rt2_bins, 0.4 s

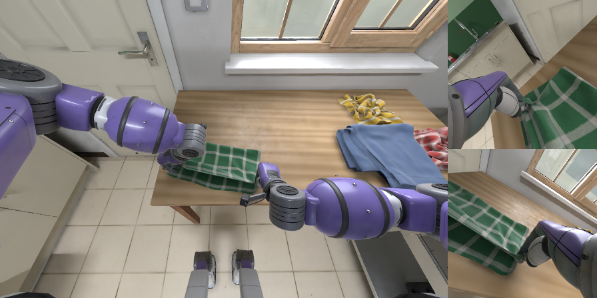R 323 -119 846, 9 6 -99, 98 -17 8, 0, tips 6 50 119, 18 45 122, 4 58 127, -13 48 122. L 386 175 843, -2 -3 -100, -20 -98 3, 0, tips 19 -48 121, 16 -57 126, 4 -49 123, -12 -49 122. Base. Head 0 57. Camera 133 0 1352, 54 0 -84, 0 -100 0

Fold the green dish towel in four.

0 124 129 124 127 131 127 255 128 128 128 128 128 128 128 128 128 128 128 128 125 129 125 126 127 127 255 128 128 128 128 128 128 128 128 128 128 128 128 128 128 128 128 128
